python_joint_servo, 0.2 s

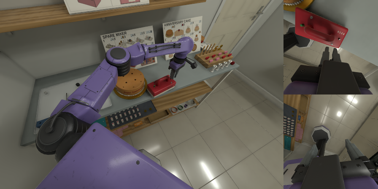R joints 162 74 58 118 9 -152 110, 341 -320 375, 0 0 -100, 0 -100 0, 94. L joints 97 15 78 53 -46 -104 142, 638 109 137, 0 0 -100, 95 -31 0, 14. Torso joints 779. Base. Head 31 55. Camera 112 37 624, 49 30 -82, 52 -86 0
right.servo_j([2.828, 1.286, 1.009, 2.055, 0.149, -2.658, 1.920])
right.gripper.move(0.094)
left.servo_j([1.693, 0.253, 1.361, 0.932, -0.797, -1.814, 2.479])
left.gripper.move(0.014)
torso.move(0.779)
base.move(0.000, 0.000, 0.000)
head.move(0.541, 0.962)

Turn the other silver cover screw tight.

right.servo_j([2.825, 1.288, 1.010, 2.058, 0.145, -2.655, 1.919])
left.servo_j([1.685, 0.221, 1.314, 0.894, -0.790, -1.763, 2.739])
torso.move(0.780)
head.move(0.539, 0.962)
